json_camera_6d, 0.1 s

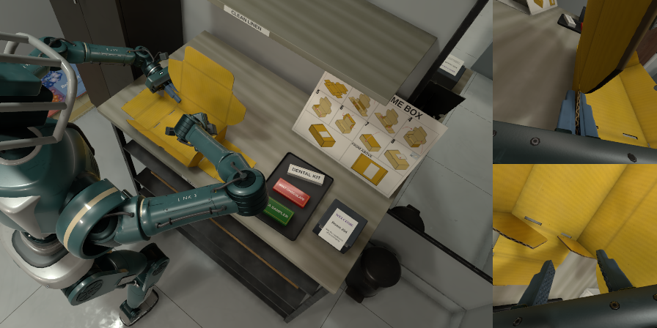R -118 -92 1198, 20 3 98, -20 -98 7, 60. L -247 -241 1348, 68 73 1, -59 55 -59, 3. Base. Camera 1095, 9 -51 -85
{"right": {"position": [-0.118, -0.092, 1.198], "rotation": [-0.959, 0.214, 0.186, -0.205, -0.976, 0.069], "gripper": 0.060}, "left": {"position": [-0.247, -0.241, 1.348], "rotation": [0.443, -0.394, -0.805, -0.586, 0.552, -0.593], "gripper": 0.003}, "base": [0.000, 0.000, 0.000]}

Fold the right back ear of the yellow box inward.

{"right": {"position": [-0.120, -0.082, 1.194], "rotation": [-0.811, 0.538, 0.231, -0.516, -0.843, 0.150], "gripper": 0.060}, "left": {"position": [-0.249, -0.238, 1.350], "rotation": [0.420, -0.364, -0.831, -0.594, 0.583, -0.555], "gripper": 0.000}, "base": [0.000, 0.000, 0.000]}
